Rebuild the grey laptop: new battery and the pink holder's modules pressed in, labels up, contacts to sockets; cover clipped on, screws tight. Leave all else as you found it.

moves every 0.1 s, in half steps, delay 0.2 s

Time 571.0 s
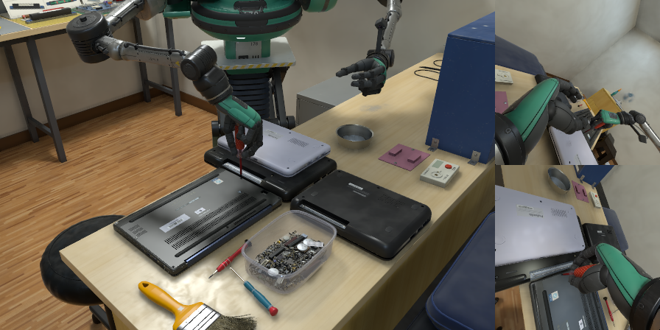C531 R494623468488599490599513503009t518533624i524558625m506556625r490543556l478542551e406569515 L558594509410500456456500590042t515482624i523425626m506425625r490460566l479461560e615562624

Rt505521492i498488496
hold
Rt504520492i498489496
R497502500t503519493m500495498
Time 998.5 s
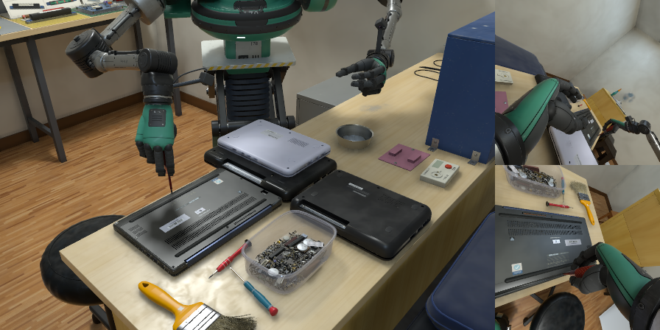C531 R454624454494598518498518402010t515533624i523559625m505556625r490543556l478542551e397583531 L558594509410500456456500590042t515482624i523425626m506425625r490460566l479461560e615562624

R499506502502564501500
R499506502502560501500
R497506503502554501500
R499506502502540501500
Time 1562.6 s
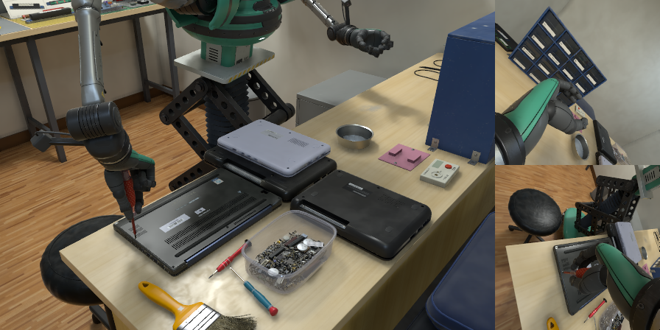C531 R442623416509598480504520598010t515533624i524558625m505556625r490543556l478542551e432523467 L590595575479500402402500521042t515482624i523425626m506425625r490460566l479461560e535562691

R500504500500522500500
R500504500500540500500
R500506500501556498500
R502506501501570498500
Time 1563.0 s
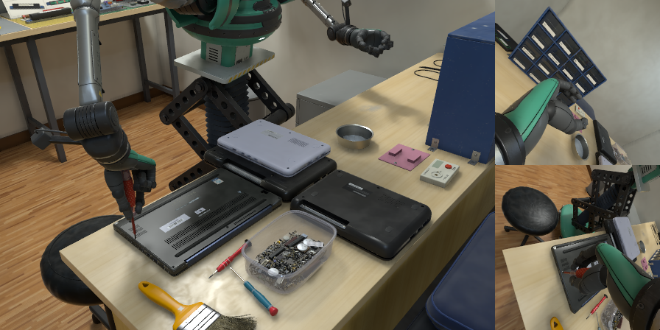C531 R442623416507598479514520597010t515533624i524558625m505556625r490543556l478542551e432523467 L590595575479500402402500521042t515482624i523425626m506425625r490460566l479461560e535562691

R503504500502582501500
R503506500502588501500
R501506498501588498500
R501504498501580498500
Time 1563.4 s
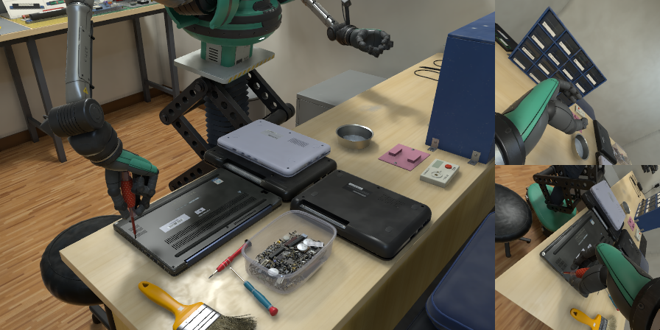C531 R442623415495598478561520577010t515533624i524558625m505556625r490543556l478542551e431521469 L590595575479500402402500521042t515482624i523425626m506425625r490460566l479461560e535562691

R500504500501566498500
R500504500501546498500
R499504502500522500500
hold
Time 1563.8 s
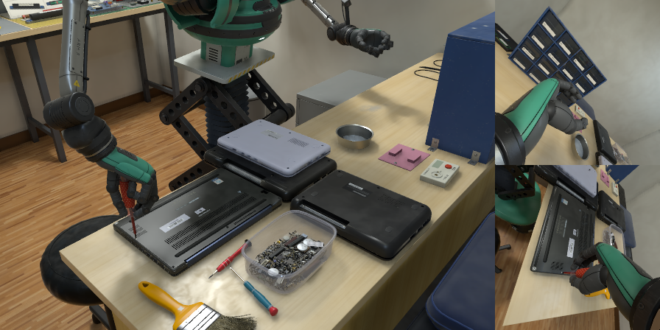C531 R442623415485598484592520535010t515533624i524558625m505556625r490543556l478542551e430516472 L590595575479500402402500521042t515482624i523425626m506425625r490460566l479461560e535562691

hold
hold
R500506500503508500500
R500504500503524500500
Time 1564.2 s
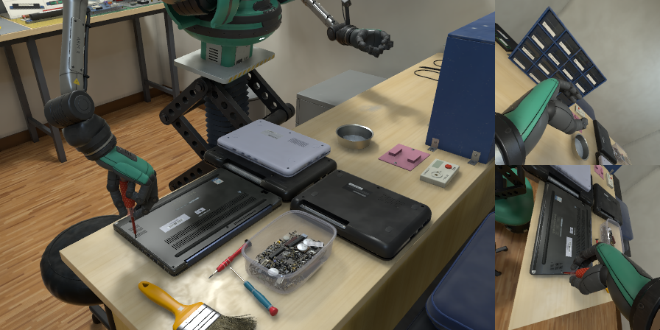C531 R442623415484597484593520530010t515533624i524558625m505556625r490543556l478542551e430515473 L590595575479500402402500521042t515482624i523425626m506425625r490460566l479461560e535562691

R498504499502540501500
R498506499500556500500
R500504497500570500500
R500504497502582501500
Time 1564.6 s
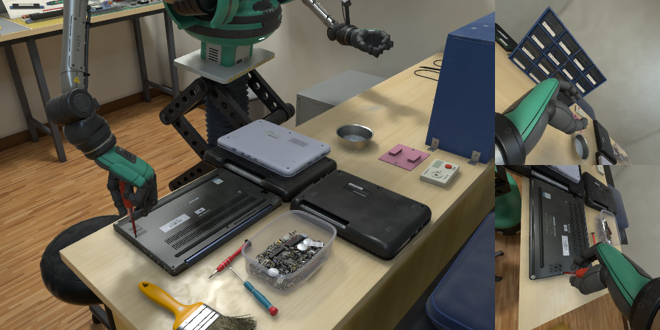C531 R442623415481598488597520510010t515533624i524558625m505556625r490543556l478542551e430514473 L590595575479500402402500521042t515482624i523425626m506425625r490460566l479461560e535562691

R500506497502588501500
R500506497500588500500t504517494i498491497
R498504499500580500500
R498504499503568500500
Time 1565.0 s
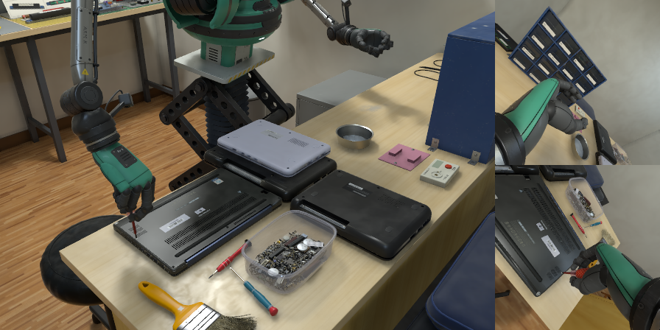C531 R442623415478597501587520454010t514533624i524558625m505556625r490543556l478542551e432508476 L590595575479500402402500521042t515482624i523425626m506425625r490460566l479461560e535562691

R498506499503546500500
R500506500500522500500
hold
hold
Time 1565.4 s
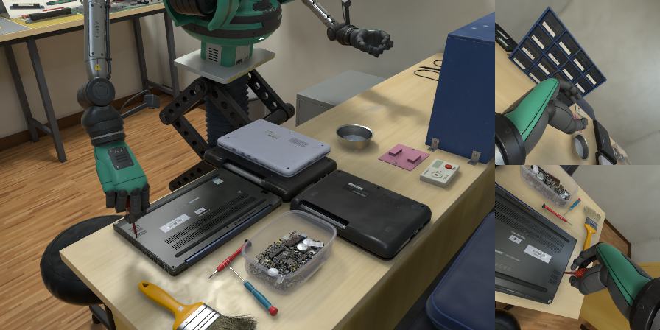C531 R442623415480597510561521423010t515533624i524558625m505556625r490543556l478542551e436504476 L590595575479500402402500521042t515482624i523425626m506425625r490460566l479461560e535562691

R500494500
R502484501500492500500
R502484501500454500500
R502492504500414500500
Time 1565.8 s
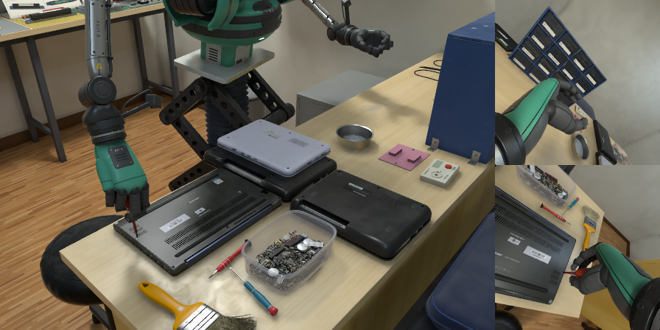C531 R442623415480597510560520423010t516533624i524558625m505556625r490543556l478542551e437503476 L590595575479500402402500521042t515482624i523425626m506425625r490460566l479461560e535562691

R500498503498392499500
R499500504498388499500
R499500504498388499500
R499500504498390499500
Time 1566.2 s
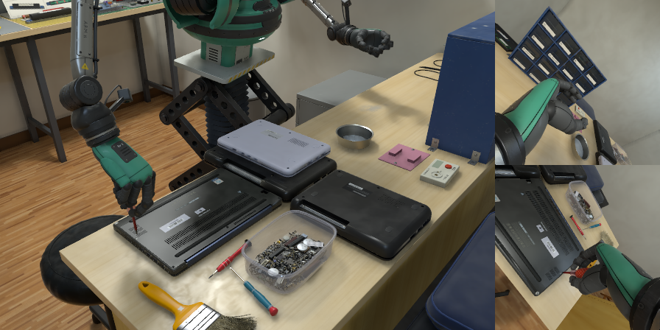C531 R443621415478597496594520472010t516533624i524558625m505556625r490543556l478542551e433506476 L590594575479500402402500521042t515482624i523425626m506425625r490460566l479461560e535562691

R497500503499390502500
R497500503499390502500
R495500503500388500500
R493500502500388500500
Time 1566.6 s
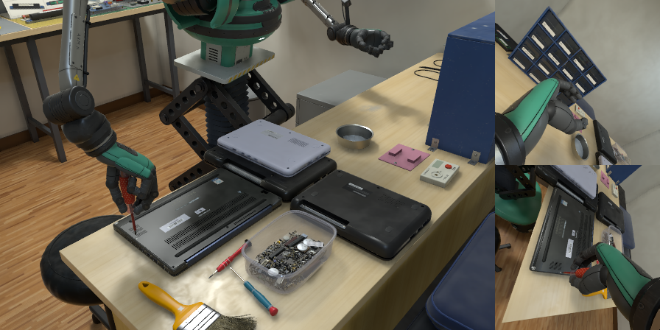C531 R443621415488597481585521549010t516533624i524558625m505556625r490543556l478542551e430514473 L590594575479500402402500521042t515482624i523425626m506425625r490460566l479461560e535562691

R494500501498390499500
R496498499497390500500
R496498499499388502500
R496500499499388502500
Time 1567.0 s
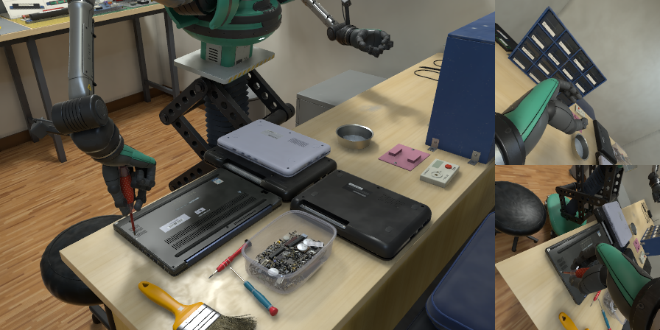C531 R442621416507597478523520595010t516533624i524558625m505556625r490543556l478542551e431520469 L590594575479500402402500521042t515482624i523425626m506425625r490460566l479461560e535562691

R497502497499390502500
R498500496500390500500
R498498496500388500500
R498498496497388500500
